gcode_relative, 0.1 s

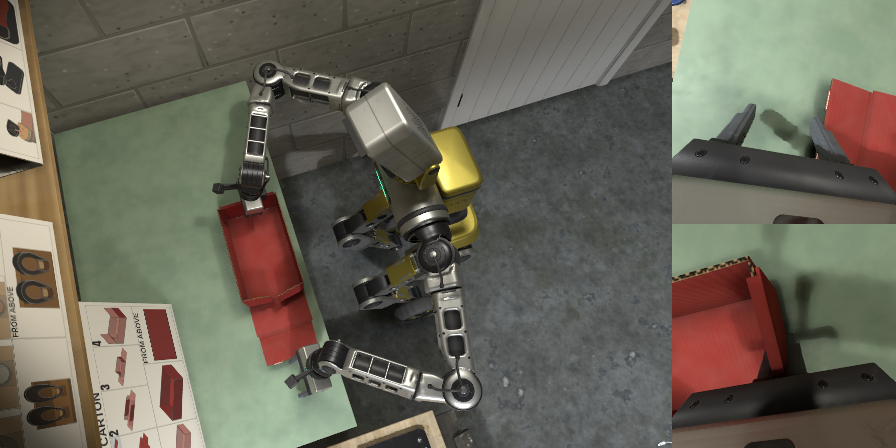R 460 -134 20, 23 0 -97, 0 -100 0, 9. L 452 359 25, 47 0 -88, 0 -100 0, 76. Base. Camera 380 502 1464, -10 -33 -94, -95 31 -1

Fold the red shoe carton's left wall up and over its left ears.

T1 G91 G1 X0.0 Y0.0 Z0.0 A0.0 B0.0 C0.0 S8.1
T2 G91 G1 X-0.1 Y-2.6 Z0.4
